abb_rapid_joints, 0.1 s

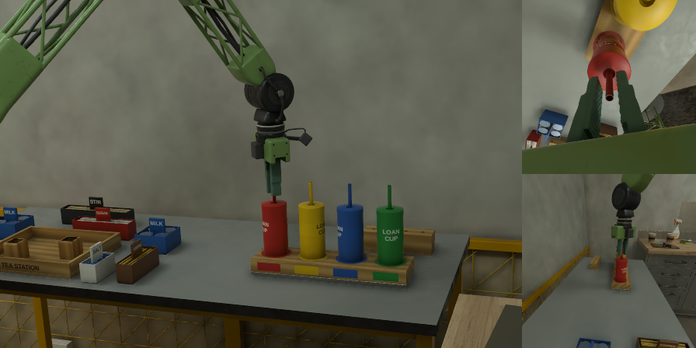R joints -7 41 104 0 34 8, 843 92 181, 0 0 -100, -3 -100 0, 20. Torso joints 727. Base. Camera 192 -1573 675, 34 91 -24, 93 -36 -5
MoveAbsJ [-6.7,41.2,104.4,0.1,34.3,8.4], vmax, fine, tool0;
g_MoveTo 20.0;
Set_torso [727.0];
Set_base [0.0,0.0,0.0];

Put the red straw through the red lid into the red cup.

MoveAbsJ [-6.7,40.0,103.9,0.1,36.1,8.4], vmax, fine, tool0;
Set_base [0.0,0.1,0.0];
